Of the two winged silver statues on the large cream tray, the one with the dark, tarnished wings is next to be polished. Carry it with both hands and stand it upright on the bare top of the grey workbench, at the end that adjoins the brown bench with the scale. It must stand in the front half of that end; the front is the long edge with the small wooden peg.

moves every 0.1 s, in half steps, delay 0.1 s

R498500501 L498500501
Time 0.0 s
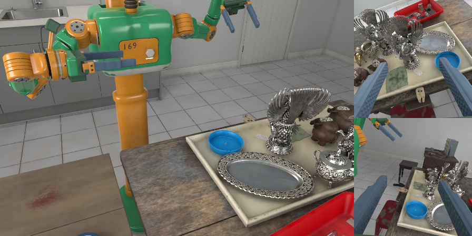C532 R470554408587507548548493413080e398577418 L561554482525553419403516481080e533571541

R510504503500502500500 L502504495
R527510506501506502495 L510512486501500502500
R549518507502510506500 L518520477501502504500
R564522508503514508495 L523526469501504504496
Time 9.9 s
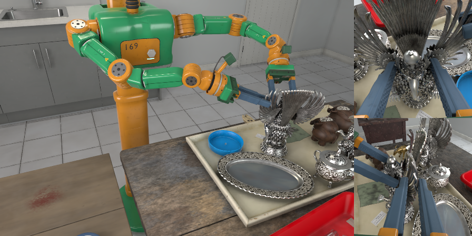C532 R567589415595531497493510401014e460575428 L586602424501562422400500499053e557557514

R493498504499500498497
hold
R495498504500500500497
R495496504500500500497
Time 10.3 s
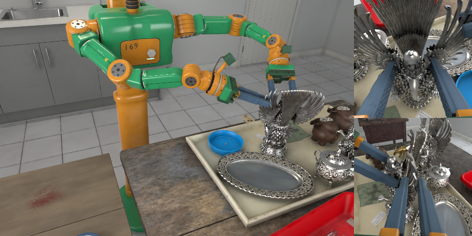C532 R567589415595531497494510401013e460575428 L586602424501562422400500499053e557557514

R495498504500500500497
R493498504500502500497
R493498504500502500497
hold
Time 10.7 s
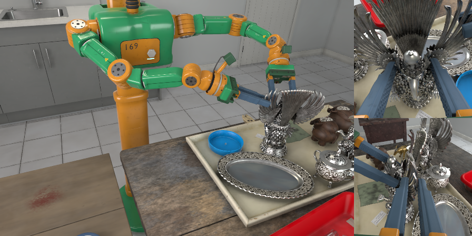C532 R567589415595531497494510401013e460575428 L586602424501562422400500499053e557557514

R495494504 L496492501
R495488504500502500497 L496484501
R495478504500502500497 L497474503
R495466504 L497462503
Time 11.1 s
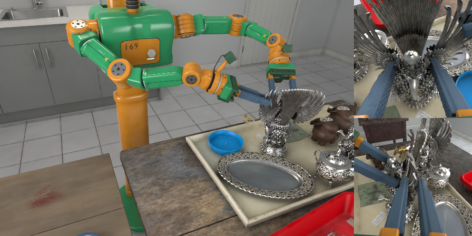C532 R567587415595531497493510401013e460574428 L586601424500562422400499499053e557557514

R492458501 L492454503
R482450498 L485442499
R468450492 L470444493497500499500
R445466481499506498500 L447460482497502499500
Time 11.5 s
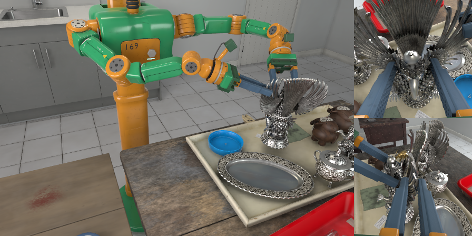C532 R566578415595532497494510401013e459571426 L584591424501563422400499499053e557557515

R425484471499508498500 L427480472497504499500
R415496468501508497497 L418490469497506499500
R413498468502506499497 L415494468497508499500
R413500468502508499497 L415496468500508500500
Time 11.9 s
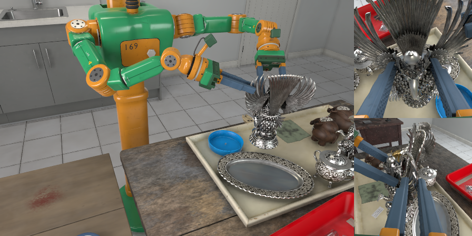C532 R551575409595531493490510401013e448575418 L570588417499562422400500501053e557556514

R416500470500508500497 L416496470500508500500
R415500468500508500500 L416496470497508499500
R413500468502508499497 L413494468497508499500
R412500466502508499500 L413494468500508500500e507474451
